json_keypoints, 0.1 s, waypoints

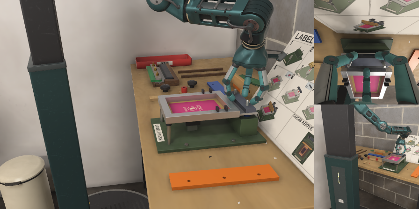R 404 -364 103, -8 2 -100, -68 -74 4, 49, tips 0 -34 152, 28 16 152, -28 16 152. Base. Camera -85 -1005 412, 30 87 -39, 94 -34 -4
{"arm": {"points": [413.8, -366.9, 222.5, 427.1, -338.6, 101.5, 380.2, -389.7, 104.3], "thumb": [0.0, -33.6, 152.2], "index": [28.3, 16.4, 152.0], "middle": [-28.3, 16.3, 152.1]}, "base": [0.0, 0.0, 0.000]}

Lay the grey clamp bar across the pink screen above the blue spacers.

{"arm": {"points": [414.7, -363.9, 238.3, 431.0, -332.8, 117.2, 378.6, -389.8, 120.3], "thumb": [0.0, -34.9, 152.8], "index": [30.2, 17.6, 153.0], "middle": [-33.3, 19.3, 152.1]}, "base": [0.1, 0.0, 0.000]}
